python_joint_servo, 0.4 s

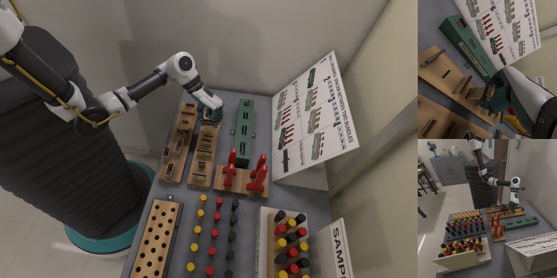R joints 7 1 86 -41 -85 46, 400 -354 73, -30 -22 -93, 60 -80 0, 17, tips 15 24 124, 15 68 125, 7 44 65, -10 41 58, -21 40 53. Torso joints 450. Base. Camera 14 -706 704, 43 39 -81, 70 -71 3
arm.servo_j([0.131, 0.015, 1.495, -0.710, -1.491, 0.808])
arm.gripper.move(0.017)
arm.move_thumb(0.015, 0.024, 0.124)
arm.move_index(0.015, 0.068, 0.125)
arm.move_middle(0.007, 0.044, 0.065)
arm.move_ring(-0.010, 0.041, 0.058)
arm.move_little(-0.021, 0.040, 0.053)
torso.move(0.450)
base.move(0.000, 0.000, 0.000)

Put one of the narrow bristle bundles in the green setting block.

arm.servo_j([0.114, 0.059, 1.615, -0.591, -1.380, 0.507])
arm.gripper.move(0.002)
arm.move_thumb(0.017, 0.045, 0.118)
arm.move_index(0.018, 0.048, 0.118)
arm.move_middle(0.007, 0.045, 0.063)
arm.move_ring(-0.010, 0.042, 0.056)
arm.move_little(-0.021, 0.040, 0.052)
